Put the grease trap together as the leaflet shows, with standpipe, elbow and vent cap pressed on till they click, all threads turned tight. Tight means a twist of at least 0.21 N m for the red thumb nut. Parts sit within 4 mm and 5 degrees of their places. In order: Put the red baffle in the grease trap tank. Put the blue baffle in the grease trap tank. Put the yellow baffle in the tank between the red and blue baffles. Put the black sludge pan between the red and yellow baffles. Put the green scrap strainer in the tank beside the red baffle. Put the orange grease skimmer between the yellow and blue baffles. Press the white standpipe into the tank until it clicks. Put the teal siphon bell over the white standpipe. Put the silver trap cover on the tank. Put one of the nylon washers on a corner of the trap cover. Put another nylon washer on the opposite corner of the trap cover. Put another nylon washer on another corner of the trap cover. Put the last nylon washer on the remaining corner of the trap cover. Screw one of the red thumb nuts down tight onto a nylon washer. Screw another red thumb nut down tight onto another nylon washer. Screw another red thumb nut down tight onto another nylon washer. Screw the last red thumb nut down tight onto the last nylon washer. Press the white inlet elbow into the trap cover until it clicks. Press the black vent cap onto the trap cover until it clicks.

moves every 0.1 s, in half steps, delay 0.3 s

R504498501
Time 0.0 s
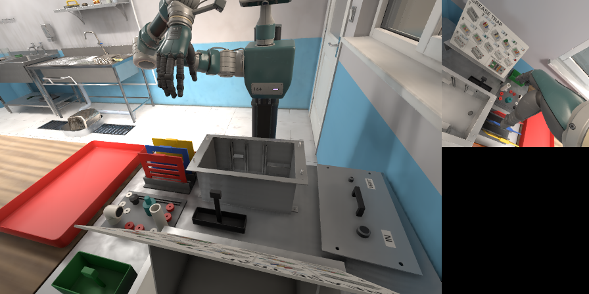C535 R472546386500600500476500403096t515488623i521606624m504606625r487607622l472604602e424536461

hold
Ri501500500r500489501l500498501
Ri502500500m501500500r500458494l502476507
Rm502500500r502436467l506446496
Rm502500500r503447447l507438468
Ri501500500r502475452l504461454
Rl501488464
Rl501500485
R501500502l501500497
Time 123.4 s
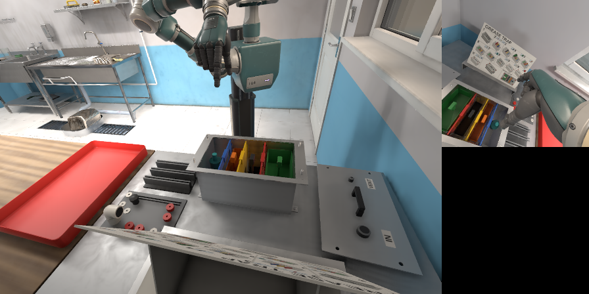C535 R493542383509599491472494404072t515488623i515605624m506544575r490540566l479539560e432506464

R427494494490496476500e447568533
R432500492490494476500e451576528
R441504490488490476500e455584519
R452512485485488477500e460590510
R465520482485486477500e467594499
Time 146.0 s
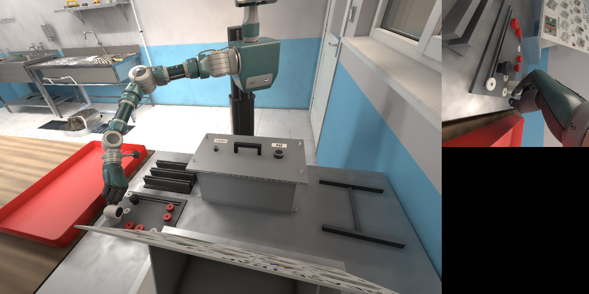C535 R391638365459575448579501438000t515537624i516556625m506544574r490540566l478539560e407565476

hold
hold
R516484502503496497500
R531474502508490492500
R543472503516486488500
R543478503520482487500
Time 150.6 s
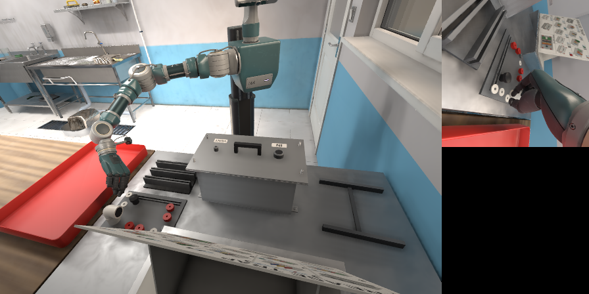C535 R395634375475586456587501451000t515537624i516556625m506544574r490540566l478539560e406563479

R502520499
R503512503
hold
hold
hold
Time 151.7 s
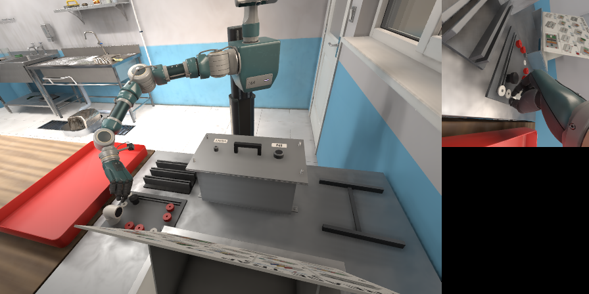C535 R396641373476587457587500451000t515537624i516556625m506544574r490540566l478539560e407563474

hold
R499502510
R496500513
R498490514
R502476509
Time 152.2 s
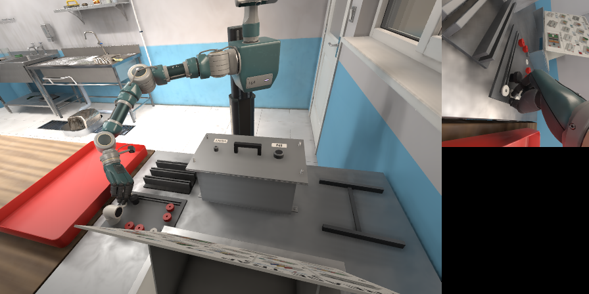C535 R396643373476587456587499451000t515537624i516556625m506544574r490540566l478539560e407563473

R503468503i500499500
R504470501
R503480503
hold
hold
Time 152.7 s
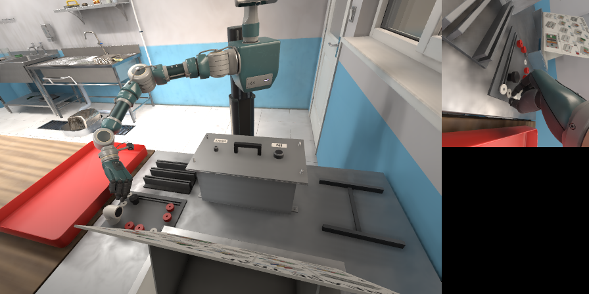C535 R395640374476587456587500451000t515537624i516557626m506544574r490540566l478539560e407563476

hold
R499482496500492500500
R495466488500484500500
R486468469499476502500
R477480454499472502500
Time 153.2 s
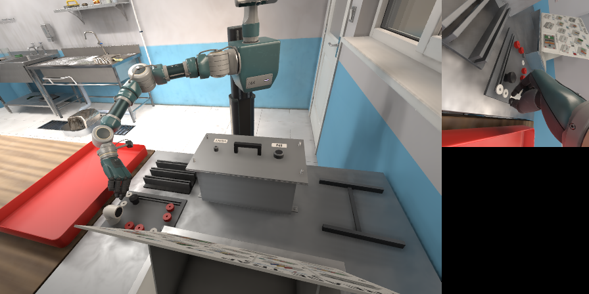C535 R395638375476587457587500451000t515537624i516556626m506544574r490540566l478539560e406563477

R481498455499474502500
R491514471499480502500
R498528493500488500500
R500534506500494500500
R500522506
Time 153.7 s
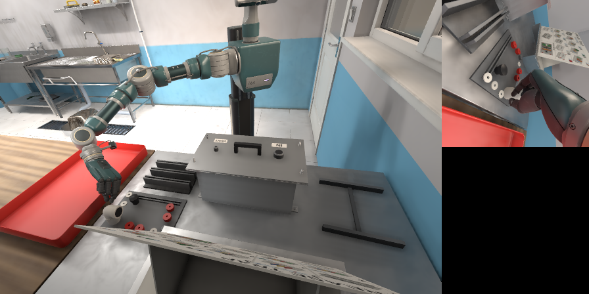C535 R391633366485587452595500470000t515537624i516556626m506544574r490540566l478539560e412562460

hold
hold
hold
R505506505
R506516508
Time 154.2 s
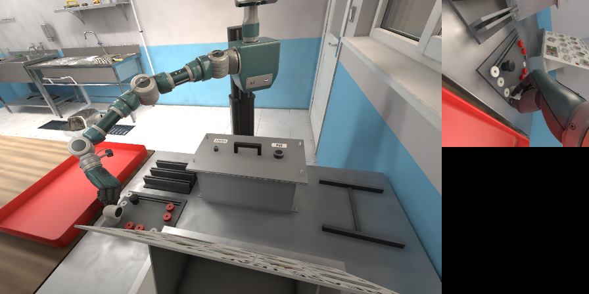C535 R390639364488586451597500476000t515537624i516556626m506544574r490540566l478539560e416569454

R507520506
R505516504
R503508503
hold
hold
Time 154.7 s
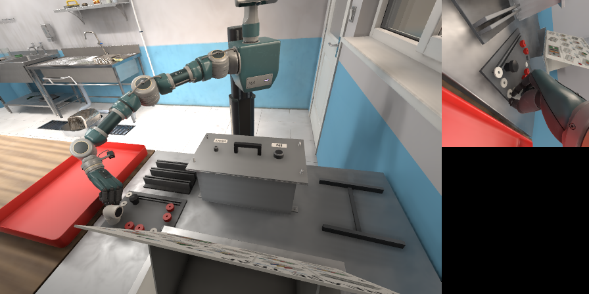C535 R391642365488587451597500475000t515537624i516556626m506544574r490540566l478539560e416570454

hold
hold
R521502506
R540502507
R551500504e484492527
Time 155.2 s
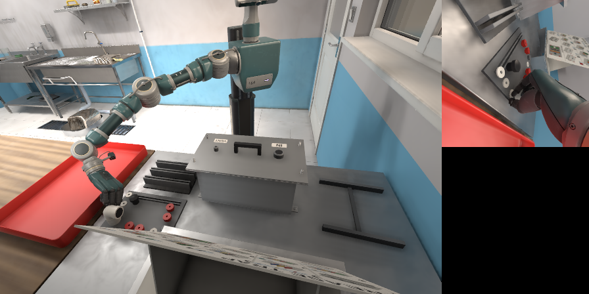C535 R391643365488586451597500475000t515537624i516556626m506544574r490540566l478539560e416571453

R553500496e491500516
R552500492i500504501
R553500490i499505501
R553500488
R553500488i499507501
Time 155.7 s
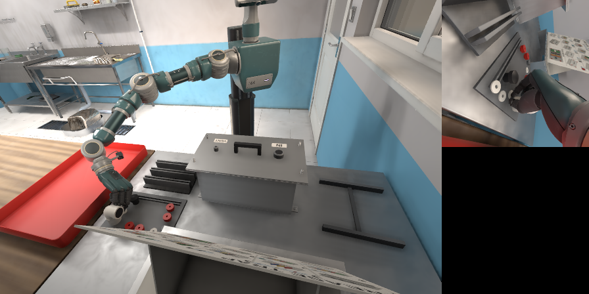C535 R400644364487586451597500475000t515537624i516553625m506544574r490540566l478539560e413569459

R552500485i499507502
R551498487i499507502
R554498494i499507502
R551500504
R546500515
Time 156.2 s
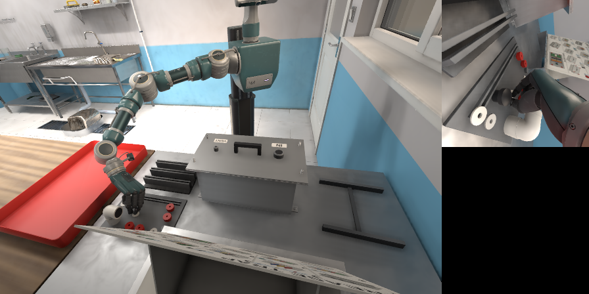C535 R412644361487587452597500475000t515537624i516555625m506544574r490540566l478539560e412567460

R540496519
R527484516
R511468507
R501458502i500497500
R499460502i501496499
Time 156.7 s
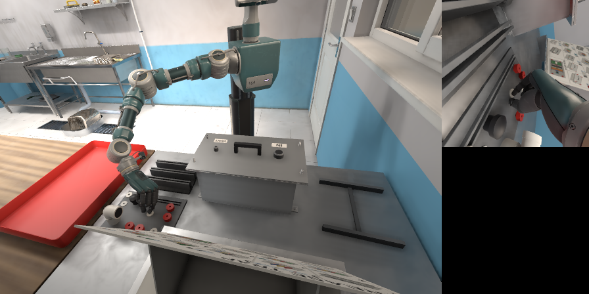C535 R423644363487587452597500475000t515537624i516560626m507544574r490540566l478539560e411565463

R501476502
R502490501
Ri500499500
hold
hold
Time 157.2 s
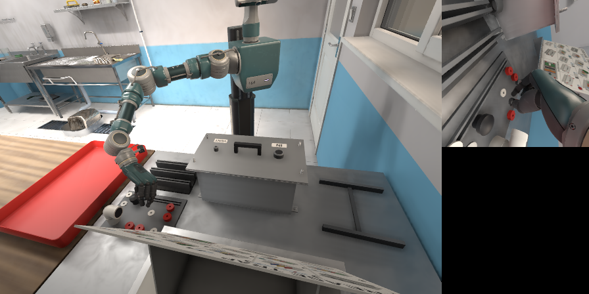C535 R423636363487587452597500475000t515537624i516557625m507544574r490540566l478539560e410563466

hold
Rt500499501i500503501
Rt499488503i498515503
Rt499471502i498532502
Rt500459499i499542498
Rt500462496i500535495
Rt501475496
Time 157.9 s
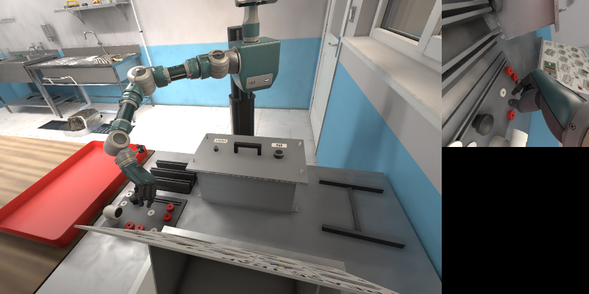C535 R423636363487587452597500475008t515531626i515565628m507544574r490540566l478539560e410563465

hold
hold
hold
hold
hold
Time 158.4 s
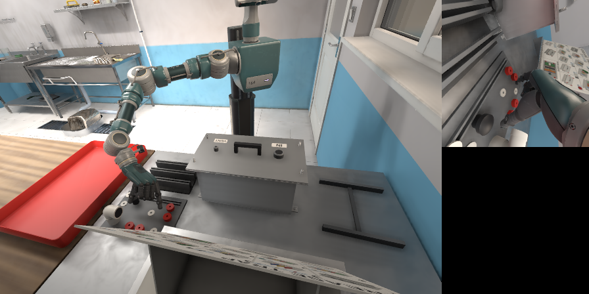C535 R423636363487587452597500475072t515488623i515606623m507544574r490540566l478539560e410563465

Rt500502501i501491502
Rt500508501i501485502
Rt500511501i500483496
Rt500514501i500487491
Ri500495494
Ri500498495
Rt500501497
Rt500503495
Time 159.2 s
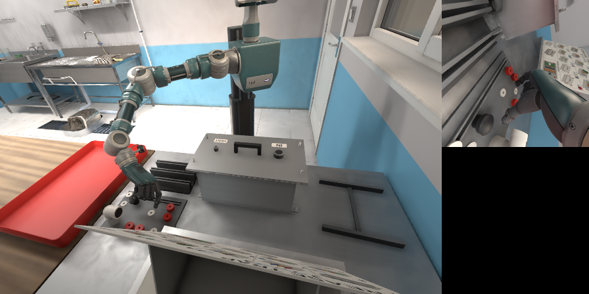C535 R423636363487587452597500475052t515498625i515586621m507544574r490540566l478539560e410563465

Rt500504493
Rt500504492
Rt500504496i500498499
Rt500507502i501492499m500500498r500500498l500500499
Rt499501499i500497496m499500500r499500500l501500500
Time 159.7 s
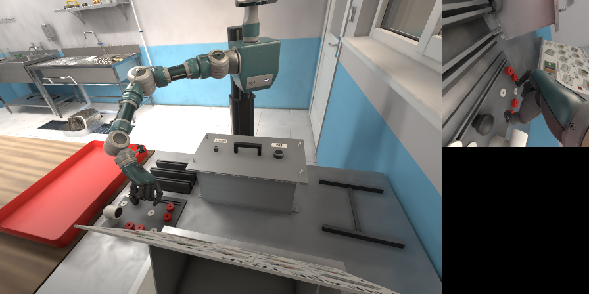C535 R423636363487587452597500475042t516507621i515584616m507544574r490540566l478539560e410563465

Rt501507489i501494492r500500501
Rt501507488i501492493m500500501r500500501l500500501
Rt501508491
Rt500506497i500497499
Rt500503499i500499500
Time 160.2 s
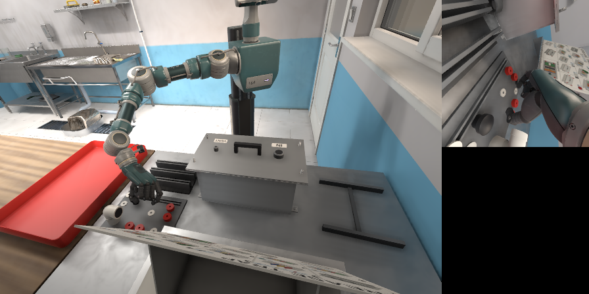C535 R423636363487587452597500475033t516513615i516578612m506544574r490540566l479539559e410563465

hold
Rt500499499i500497499r500500499l501500499
Rt500505498i501491497m500500497r500500497l501500497
Rt500501500i500498500m499500500r500500499l501500500
R501494502i500502501m500500501r500500501l500500501
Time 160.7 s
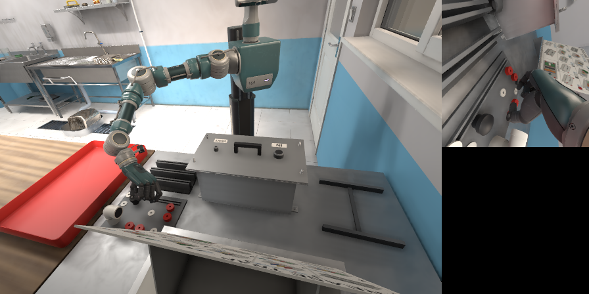C535 R423636363487587452597500475020t516522606i517571608m506544574r490540566l478539560e410563465

R501472502505506497500i499505502m500500502
R497448503510514494500
R488426507514522494500
R475418510519528491500
R454426516520532489500
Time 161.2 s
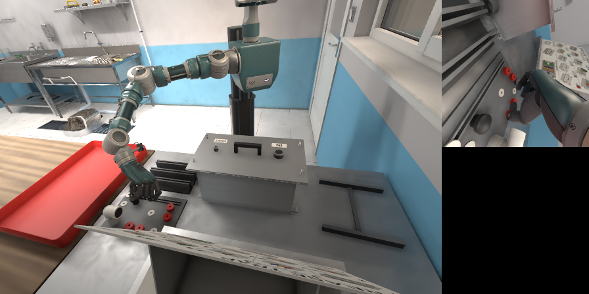C535 R423633363487588454596500473019t516523606i517570608m506544574r490540566l479539560e410562466

R435444524520532489500
R424472529520530487500
R422500528520530487500
R433532523518530486500
R450556517518532486500
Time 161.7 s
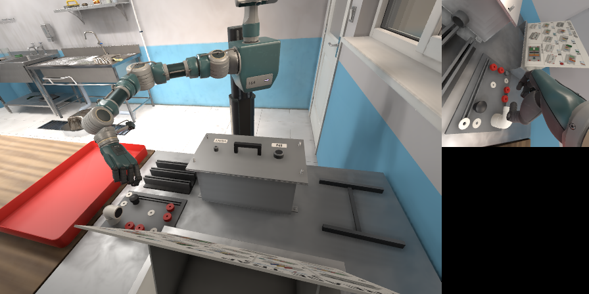C535 R412616367485595473586499449019t516523606i517571608m506544574r490540566l479539560e408559470

R468576512517532484500
R479586507517530484500
R489582503514526487500
R495568503509520490500
R499550504505512495500
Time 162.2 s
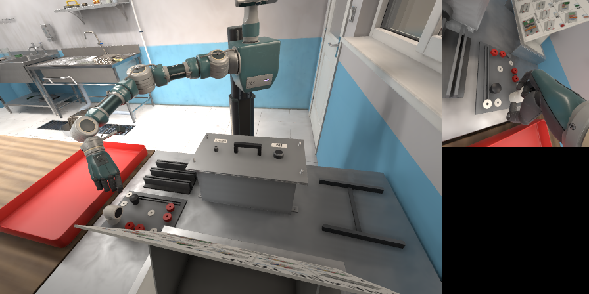C535 R398629372494600493568499427019t516523606i517571608m506544574r490540566l479539560e409561467

R501536504
R501518502
hold
hold
hold
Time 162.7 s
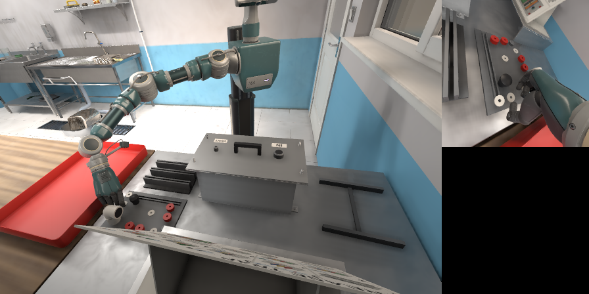C535 R397644372500600500559500419019t516523606i517571608m506544574r490540566l479539560e412567460

hold
R504508501
R504516501
R503520503
R503516503
R503510503
R501502502
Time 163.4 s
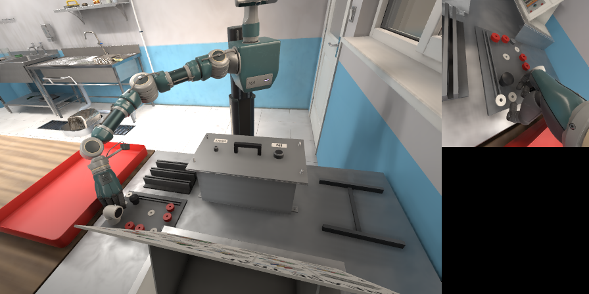C535 R396646372500600500559500419019t516523606i517571608m506544574r490540566l479539560e413569459

hold
hold
Rt501505500i500495500
hold
hold
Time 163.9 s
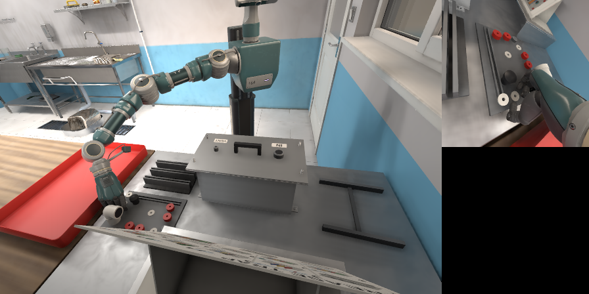C535 R397649372500600500559500419019t516523606i517570607m506544574r490540566l479539560e413570458

Ri501496500
Ri500496500
Rt500502500i500496500
Rt500503501i500496501
Ri500496501
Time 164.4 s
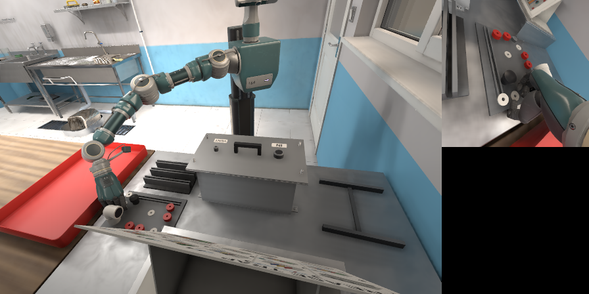C535 R396649372500600500559500419012t517528606i518566607m506544574r490540566l479539560e413570458

Rt500499500i500499500
Rt501502498i501498498m500500498r500500498l500500498
Rt501503498i501497498m500500497r500500497
Rt501504499m500500497l501500497
R503498503i500496499m500500497r500500497
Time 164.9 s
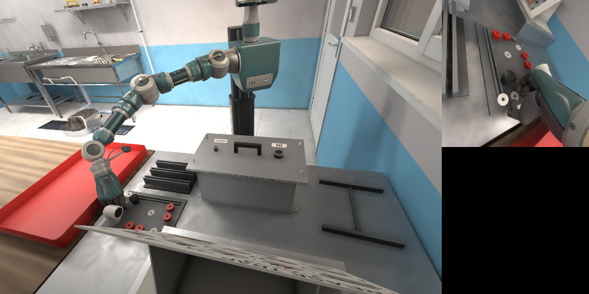C535 R396648372500600500559500419010t517529607i518563608m506544574r490540566l479539560e413570458

Rt500503499m500500497r500500497l501501497
Rm500500497
Rm500500497r500500497l500500498
Rm500500497r500500497l500500498
hold
